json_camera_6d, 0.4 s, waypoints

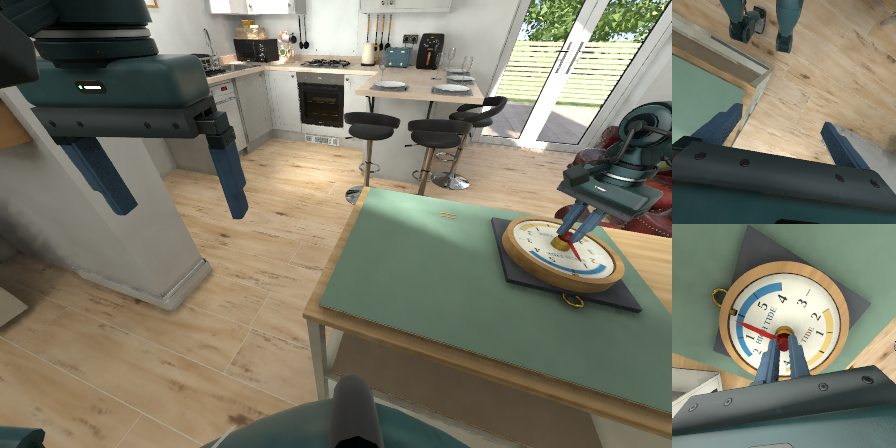R 470 17 484, 0 77 63, -37 -59 72, 14. L -158 -22 243, 0 77 63, -100 -3 4, 110. Base. Camera 408, 0 -77 -63
{"right": {"position": [0.470, 0.017, 0.484], "rotation": [-0.930, 0.235, -0.282, -0.368, -0.588, 0.720], "gripper": 0.014}, "left": {"position": [-0.158, -0.022, 0.243], "rotation": [-0.056, 0.634, -0.772, -0.998, -0.035, 0.044], "gripper": 0.110}, "base": [0.000, 0.000, 0.000]}

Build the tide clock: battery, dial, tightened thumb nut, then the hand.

{"right": {"position": [0.469, 0.017, 0.484], "rotation": [-0.933, 0.229, -0.277, -0.359, -0.589, 0.724], "gripper": 0.024}, "left": {"position": [-0.157, -0.022, 0.243], "rotation": [-0.056, 0.634, -0.771, -0.998, -0.035, 0.045], "gripper": 0.110}, "base": [0.000, 0.000, 0.000]}
